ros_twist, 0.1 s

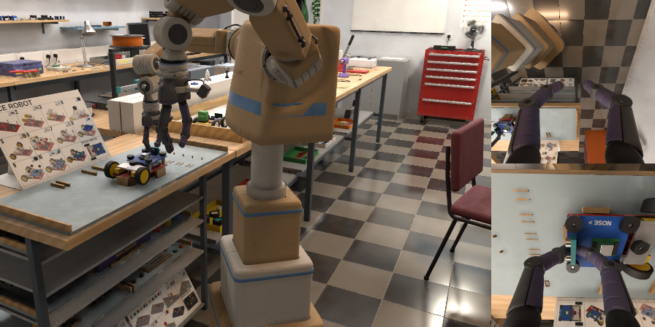R 328 -354 93, -2 -1 -100, 67 74 -2, 2, tips 0 -10 145, 0 9 144. L 308 308 301, 0 -1 -100, 63 78 0, 31, tips 0 24 146, 0 -23 147. Base. Camera 398 1305 588, -23 -92 -32, -97 24 2

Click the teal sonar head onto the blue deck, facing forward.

right_twist: {linear: {x: 0.000, y: 0.000, z: 0.000}, angular: {x: 0.00, y: 0.00, z: 0.00}}
right_gripper: {position: 0.000}
right_thumb: {thumb_x: 0.000, thumb_y: -0.235, thumb_z: 0.127}
right_index: {index_x: 0.000, index_y: 0.330, index_z: 0.200}
left_twist: {linear: {x: 0.000, y: 0.000, z: 0.000}, angular: {x: 0.00, y: 0.00, z: 0.00}}
left_gripper: {position: 0.031}
left_thumb: {thumb_x: 0.000, thumb_y: 0.000, thumb_z: 0.000}
left_index: {index_x: 0.000, index_y: 0.000, index_z: 0.000}
cmd_vel: {linear: {x: 0.000, y: 0.000}, angular: {z: 0.00}}
